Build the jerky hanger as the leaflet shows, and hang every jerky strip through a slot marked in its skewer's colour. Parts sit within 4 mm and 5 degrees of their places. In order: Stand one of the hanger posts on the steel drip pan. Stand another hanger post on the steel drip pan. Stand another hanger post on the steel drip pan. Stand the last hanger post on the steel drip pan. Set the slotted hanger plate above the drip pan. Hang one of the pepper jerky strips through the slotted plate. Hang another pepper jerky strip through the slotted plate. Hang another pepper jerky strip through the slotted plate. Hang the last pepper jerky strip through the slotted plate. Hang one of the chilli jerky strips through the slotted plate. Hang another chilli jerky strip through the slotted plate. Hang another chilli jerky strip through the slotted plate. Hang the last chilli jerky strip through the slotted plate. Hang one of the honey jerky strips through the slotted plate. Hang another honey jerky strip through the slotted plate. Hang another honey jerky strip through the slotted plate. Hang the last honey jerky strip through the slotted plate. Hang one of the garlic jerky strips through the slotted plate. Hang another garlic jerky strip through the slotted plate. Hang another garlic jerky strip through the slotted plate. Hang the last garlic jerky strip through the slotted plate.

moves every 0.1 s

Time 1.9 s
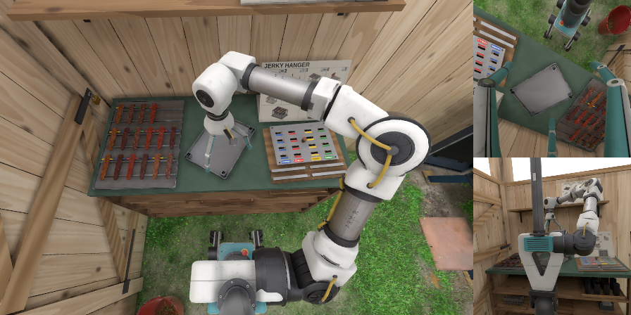C566 R489661331500600499400500498175t500404700i583548700m417548700e569581292

R499499499
hold
R499500499
Re501497502
Re500494502
Re500491502
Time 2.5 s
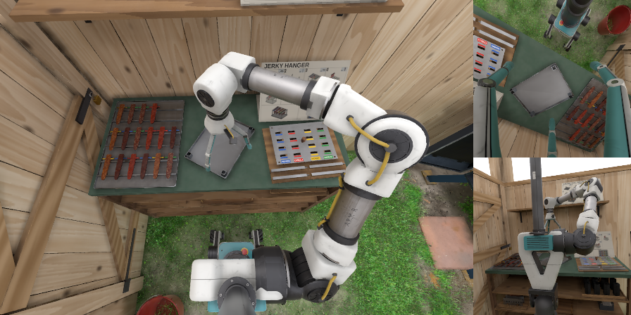C566 R489663332500600499400500498175t500404700i583548700m417548700e569582294

Re500490503
Re500488503
Re500486504
Re499484504
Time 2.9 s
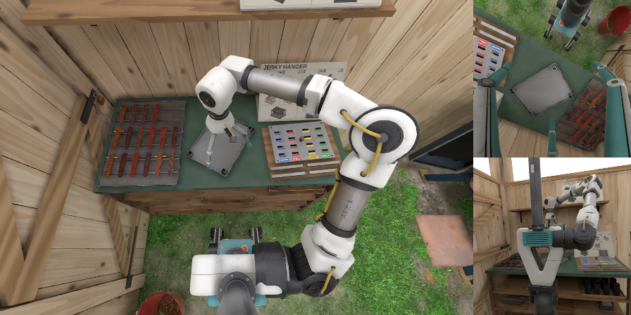C566 R489669337500600499400500498175t500404700i583548700m417548700e569584299

R498500499e499483505
Re499482505
Re499482506
Re499482506
